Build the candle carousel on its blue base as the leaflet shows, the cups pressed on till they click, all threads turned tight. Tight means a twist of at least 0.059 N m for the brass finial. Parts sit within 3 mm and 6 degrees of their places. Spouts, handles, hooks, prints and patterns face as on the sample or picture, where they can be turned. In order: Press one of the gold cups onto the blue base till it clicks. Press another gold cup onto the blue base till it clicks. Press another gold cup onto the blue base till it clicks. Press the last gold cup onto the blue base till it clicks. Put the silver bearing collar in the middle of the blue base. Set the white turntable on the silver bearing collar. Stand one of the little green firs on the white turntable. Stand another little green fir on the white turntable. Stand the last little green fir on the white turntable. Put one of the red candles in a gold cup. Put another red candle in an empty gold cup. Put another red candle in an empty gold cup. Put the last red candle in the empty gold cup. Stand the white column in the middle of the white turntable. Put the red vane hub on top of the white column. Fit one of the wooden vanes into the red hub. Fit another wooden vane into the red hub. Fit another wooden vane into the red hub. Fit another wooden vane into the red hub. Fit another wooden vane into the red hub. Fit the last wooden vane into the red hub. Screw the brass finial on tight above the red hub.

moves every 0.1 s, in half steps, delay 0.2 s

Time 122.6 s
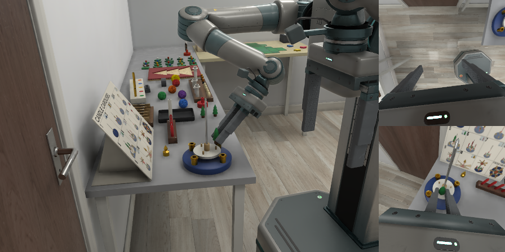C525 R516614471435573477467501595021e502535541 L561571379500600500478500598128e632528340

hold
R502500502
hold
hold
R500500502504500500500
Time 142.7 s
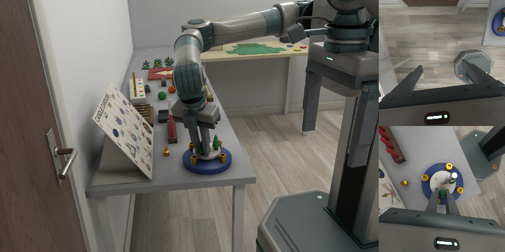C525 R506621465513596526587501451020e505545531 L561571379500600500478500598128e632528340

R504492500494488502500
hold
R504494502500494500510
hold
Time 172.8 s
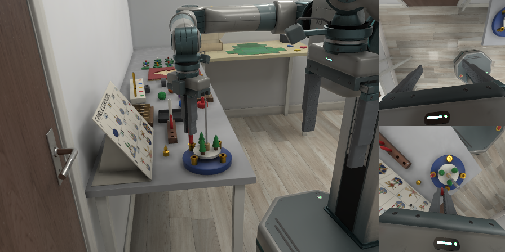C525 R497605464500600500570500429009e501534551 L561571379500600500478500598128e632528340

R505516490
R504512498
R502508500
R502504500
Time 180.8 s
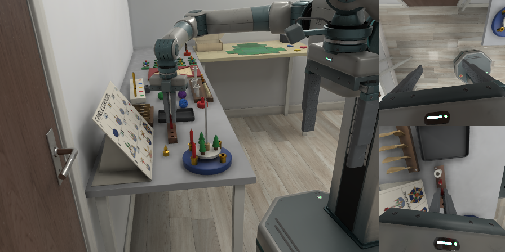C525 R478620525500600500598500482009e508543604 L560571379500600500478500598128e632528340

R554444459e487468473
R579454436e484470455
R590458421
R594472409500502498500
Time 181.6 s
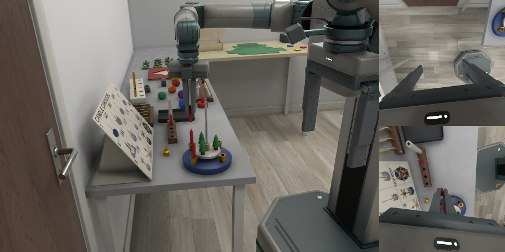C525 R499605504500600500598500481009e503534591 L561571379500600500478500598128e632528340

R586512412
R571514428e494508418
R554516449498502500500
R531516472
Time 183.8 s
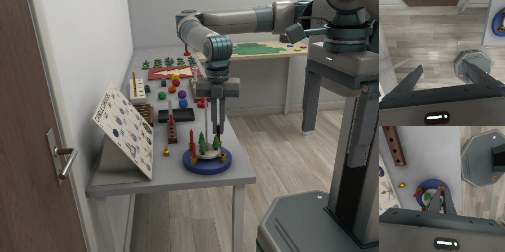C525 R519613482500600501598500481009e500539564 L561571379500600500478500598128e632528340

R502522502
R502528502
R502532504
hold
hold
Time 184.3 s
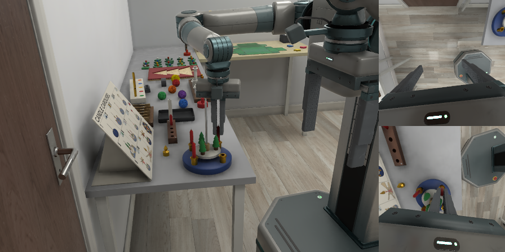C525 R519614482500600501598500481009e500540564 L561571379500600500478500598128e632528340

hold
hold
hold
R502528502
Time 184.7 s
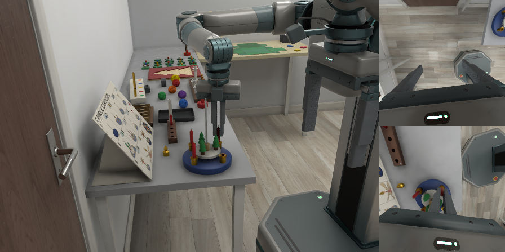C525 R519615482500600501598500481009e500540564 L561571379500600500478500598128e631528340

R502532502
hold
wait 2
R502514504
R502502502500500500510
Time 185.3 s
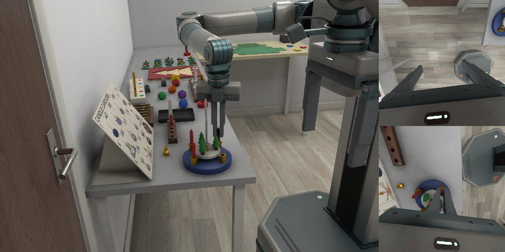C525 R519616482500600501598501481009e500541564 L561571379500600500478500598128e631528340

R502500502500500500509
hold
hold
hold
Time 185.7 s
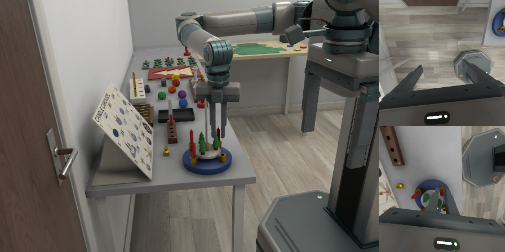C525 R519616482500600501598500481018e500541564 L560572379500600500478500598128e632528340

hold
hold
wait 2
R502484502
R502470502
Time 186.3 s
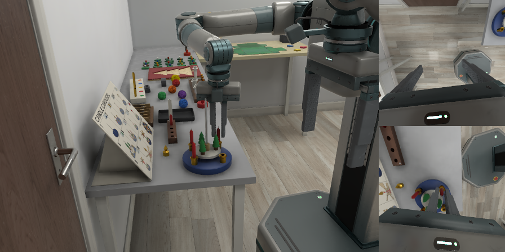C525 R519616482500600501598500481018e500541564 L560571379500600500478500598128e632528340

R500454502
R500448506
R487444519500496500500
R472444537500492500500
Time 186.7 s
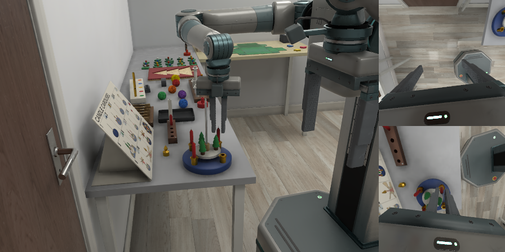C525 R519611482500600501598501481018e500539564 L561571379500600500478500598128e632528340

R451462565500488500500
R434480585500486498503
R423494598500486500500e511498608
R419500602500486500500e517498605 Le496500500
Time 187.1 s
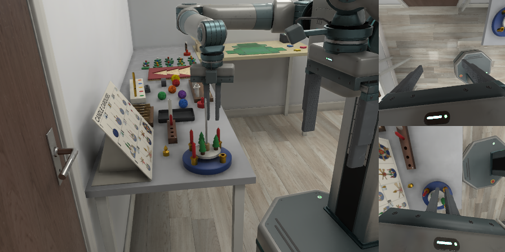C525 R513603489500600501599501486019e500533570 L561571379500600500478500598128e632528340

R419502602500486500500e521496603
R419502602500486500500e523504595 Le496506500
R419504602500486500500e524510587
R419508602500486502500e526510583
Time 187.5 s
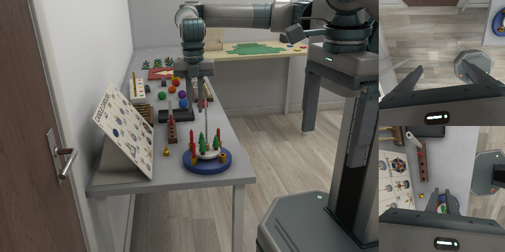C525 R499603506500600500600500494021e503533589 L561572379500600500478500598128e632529340

R423524600500486502500e526518573
R427534594500486502500e525520565
R440536577500488500500e520518549
R453534560500490500500
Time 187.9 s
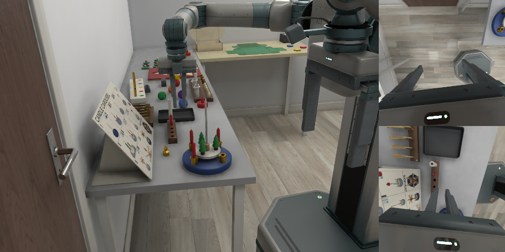C525 R486605523500600500600500503021e507534604 L561571379500600500478500598128e632528340

R472532537
R485528521
R495518510
hold
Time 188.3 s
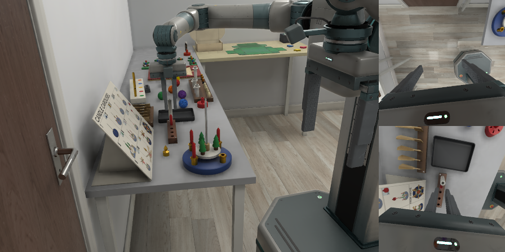C525 R478611532500600500600500508021e510537611 L561571379500600500478500598128e632528340

hold
hold
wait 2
R502500500
hold
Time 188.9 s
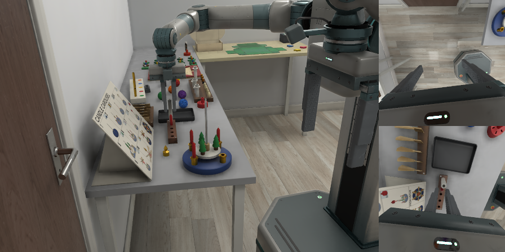C525 R477613533500600500600500508021e511539611 L560571379500600500478500598128e632528340

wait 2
R500514502
R502528502
R502542502
R502546502
R500540502
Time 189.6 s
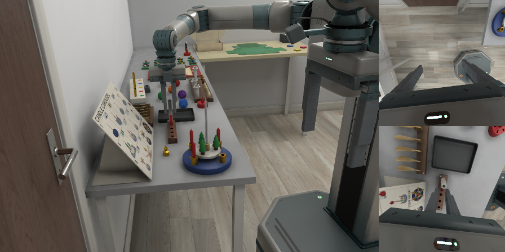C525 R477615533500600500600500508021e511540611 L561571379500600500478500598128e632528340

R500530502
R500516502
hold
hold
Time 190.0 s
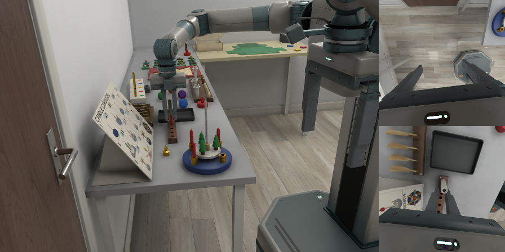C525 R477623533500600500600500508021e511544611 L560571379500600500478500598128e632528340

R502500502500500500492
hold
R502500500500500500494
hold
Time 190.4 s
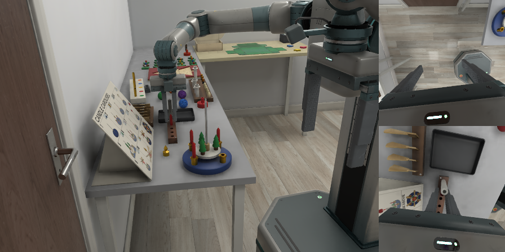C525 R477624533500600500600500508013e511544611 L561571379500600500478500598128e632528340

R502498502500500502496
hold
R500498502500500500496
hold
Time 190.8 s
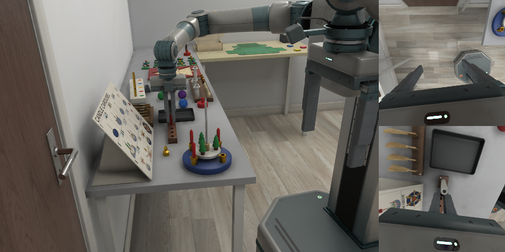C525 R477624533500600500600500508009e511544610 L560571379500600500478500598128e632528340

hold
hold
R502480502
R502458502
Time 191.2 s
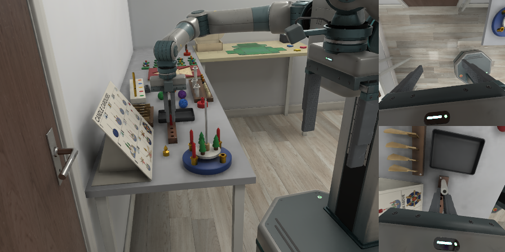C525 R477624533500600500600500508009e511544610 L560571379500600500478500598128e632528340

R502438502
R504428498
R515426479
R528424457
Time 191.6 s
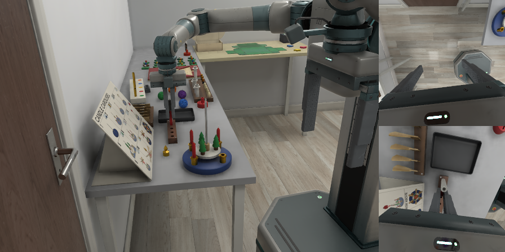C525 R477618533500600500600500508009e511542611 L560571379500600500478500598128e632528340

R541422434e480456451 Le494500500
R550422421
R562428413500502500500
R570440408
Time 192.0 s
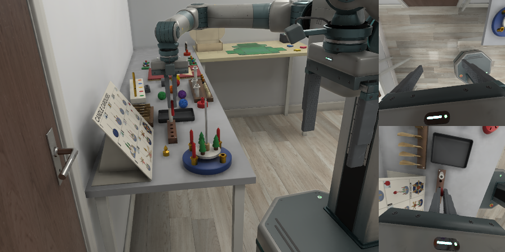C525 R481606527500600500600500508009e509535607 L560571379500600500478500598128e632528340

R580456408
R585474406
R589488405
R591496405e481492405
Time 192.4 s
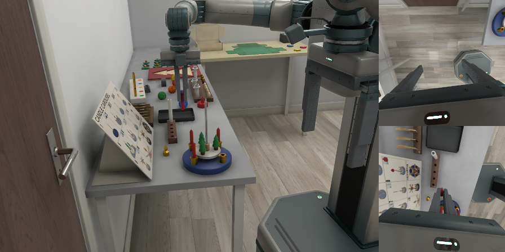C525 R492595511499600500600501507009e505529595 L561571379500600500478500598128e632528340

R592500407e485492401
R594500407e489492396
R592502407
R587506406
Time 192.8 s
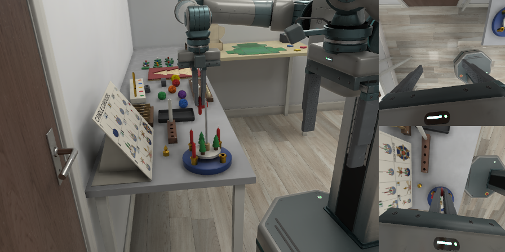C525 R507594495499600501600501507009e501527579 L560571379500600500478500598128e632528340

R569522400
R545540400500502500500
R511558405
R488564418498502500500
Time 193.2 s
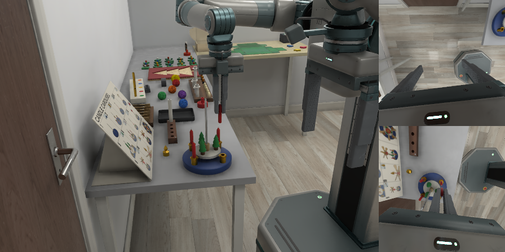C525 R521595478499600501600501507009e500527560 L561571379500600500478500598128e632528340

R481556443
R484544465
R491530482
R496518492
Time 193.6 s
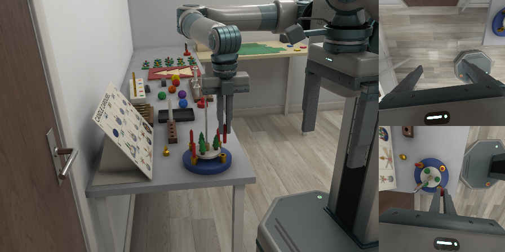C525 R521605463500600501600500506009e502533545 L560571379500600500478500598128e631528340

R498512498
R500508500
R500506502
hold
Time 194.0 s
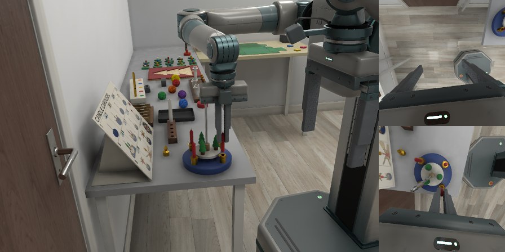C525 R520610460500600500600500506009e502536543 L561571379500600500478500598128e632528340

hold
hold
hold
hold
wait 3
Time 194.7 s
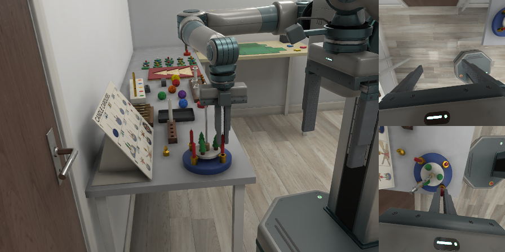C525 R520611460500600500600500506009e502537543 L561571379500600500478500598128e632528340

R502500504
R502504506502500500500
R502508506
R502510504
R502510502
R502510502
hold
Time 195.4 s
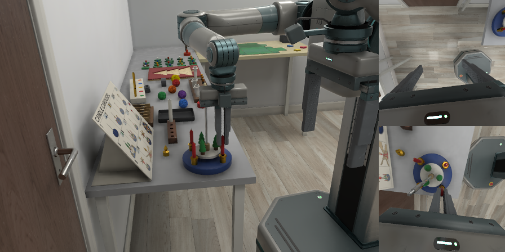C525 R520612461500600501600500506009e502538543 L561571379500600500478500598128e632528340

hold
R502512502
R502520502
R502528502
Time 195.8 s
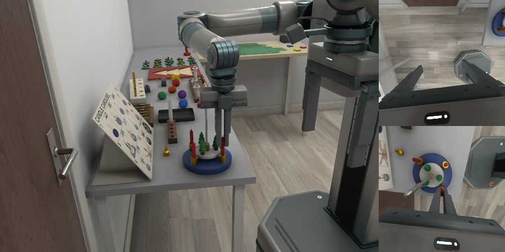C525 R520613461500600501600500506009e502538543 L561571379500600500478500598128e632528340

R500528502
R500528504
hold
hold
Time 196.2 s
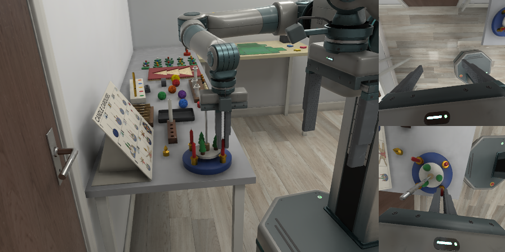C525 R520615461500600501600500506009e502539543 L561571379500600500478500598128e631528340

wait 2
R500508504
R500500504500500500510
R500498504500500500509
hold
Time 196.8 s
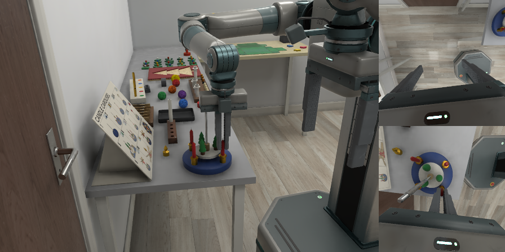C525 R520616461500600501600500506009e502540543 L561571379500600500478500598128e631528340

hold
hold
hold
hold
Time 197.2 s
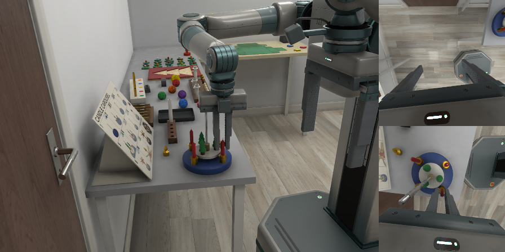C525 R520616461500600501600500506018e502540543 L560571379500600500478500598128e631528340

R502498502500500500481
hold
hold
hold
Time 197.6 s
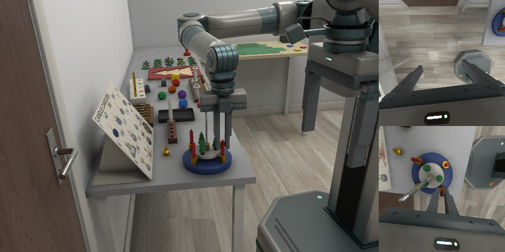C525 R520615461500600501600500506010e502540543 L560571379500600500478500598128e632528340

hold
R502504502
R502510502
R502516502
R500522502
hold
R500522502
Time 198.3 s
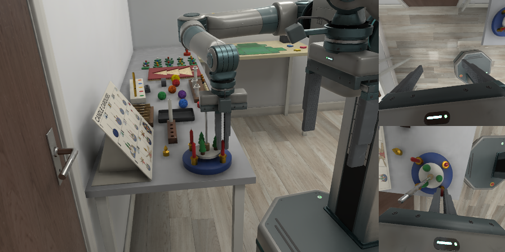C525 R520615461500600501600500506009e502540543 L561571379500600500478500598128e632528340

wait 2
R500510502
R500500502500500500510
R500498502500500500509
hold
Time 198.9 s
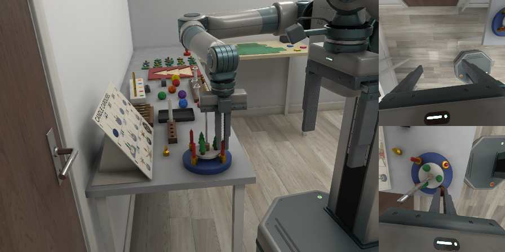C525 R520616461500600501600500506009e502540543 L561571379500600500478500598128e631528340

hold
hold
hold
hold
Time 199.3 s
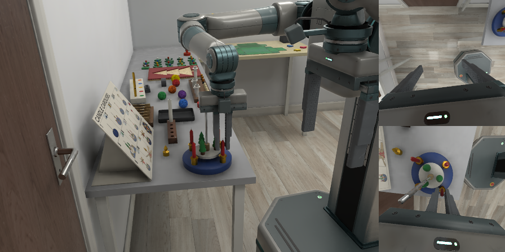C525 R520616461500600501600500506018e502540543 L561571379500600500478500598128e631528340

R502484502
R502470502
R502454502
R504446506
R511440529
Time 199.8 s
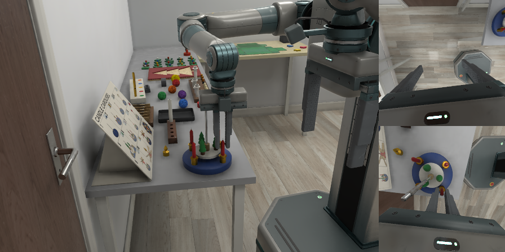C525 R520614461500600501600500506018e502539543 L560571379500600500478500598128e632528340

R519438557e492458548
R514438589e490458579
R501444610500500500511e491458603
R474458617e494474616
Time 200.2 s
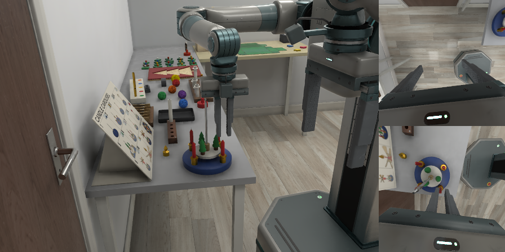C525 R521604465500600501600500506018e501533547 L560571379500600500478500598128e632528340

R448474617
R428488614
R417496610
R415500608
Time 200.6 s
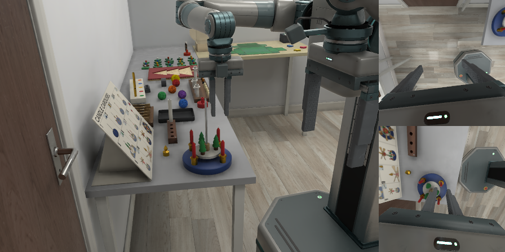C525 R518597483499600500600501506029e500527566 L561571379500600500478500598128e632528340

R413500606
R413500606500498500500
R413500606
R415502608e529506595
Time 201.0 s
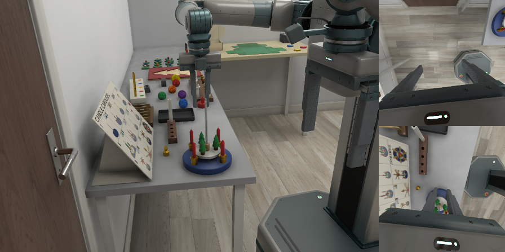C525 R504596502500600500600500506029e502529586 L560571379500600500478500598128e632528340

R419506612e530504587
R424508614
R432510614
R443510603
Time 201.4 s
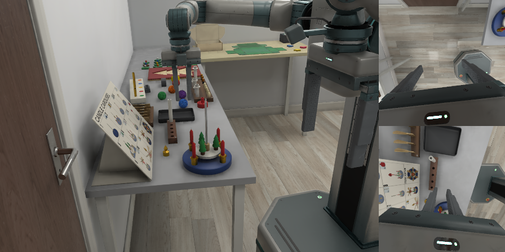C525 R489597520501600500600499507029e507530603 L560571379500600500478500598128e632529340

R456512584
R471516558500500502500
R484520533
R495516514
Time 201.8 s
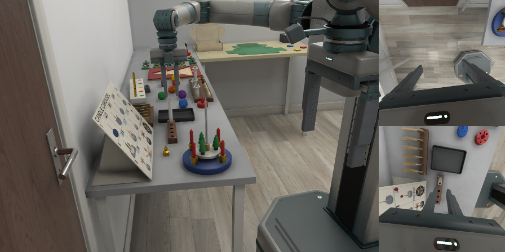C525 R479599537501600500600499507029e513532615 L560571379500600500478500598128e632528340

hold
hold
hold
hold
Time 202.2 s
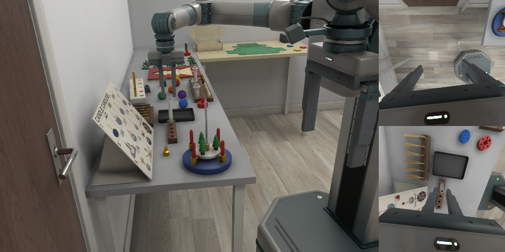C525 R477602541500600500600500507029e514534618 L560571379500600500478500598128e632528340

hold
R502512500
R502524498
R502534500
R502536500
R502532502
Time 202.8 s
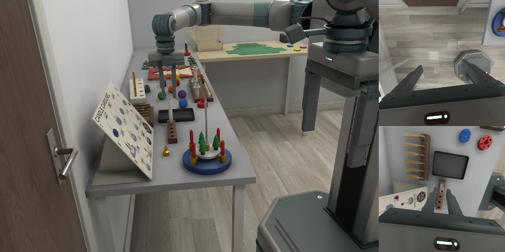C525 R477604541500600500600500507029e514534618 L561571379500600500478500598128e632528340

R502526502
hold
hold
R502500500
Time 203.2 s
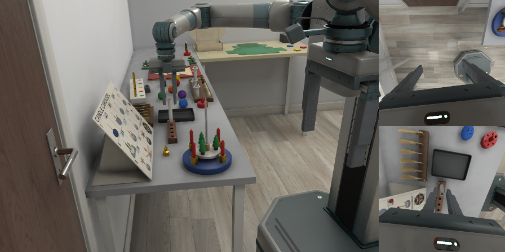C525 R477609541500600500600500507029e514537618 L560571379500600500478500598128e632528340

R502500500500500500492
hold
R502498502500500500492
hold
